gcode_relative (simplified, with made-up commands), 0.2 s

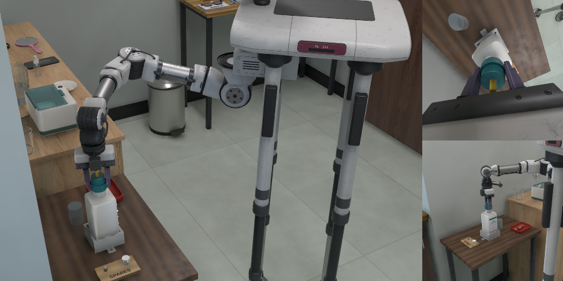R 589 419 219, 0 -1 -100, -94 -35 1, 46. Base. Camera 26 1685 1204, 15 -84 -53, -98 -18 1

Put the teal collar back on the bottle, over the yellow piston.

G91 G1 X-0.3 Y-0.3 Z-0.2 A0.2 B0.0 C-24.7 S37.6
